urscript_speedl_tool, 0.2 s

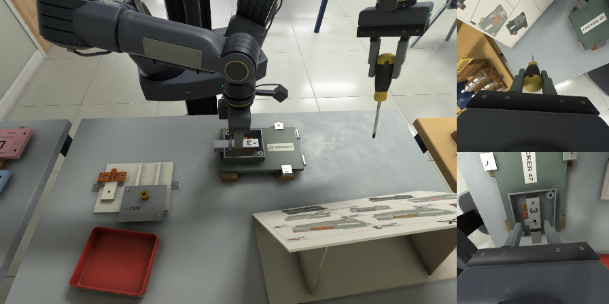R 17 502 407, 0 100 0, 1 0 -100, 46. L 323 342 449, 16 92 -35, -75 34 56, 33. Base. Camera 582, -1 82 58, 100 2 0

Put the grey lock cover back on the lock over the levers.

speedl(in_tool([-0.072, 0.042, -0.041, -0.15, 0.10, 0.65]), a=5) # right
rq_move(173) # right
speedl(in_tool([0.000, 0.000, 0.000, 0.00, 0.00, 0.00]), a=5) # left
rq_move(200) # left
set_base([0.000, 0.000, 0.00])
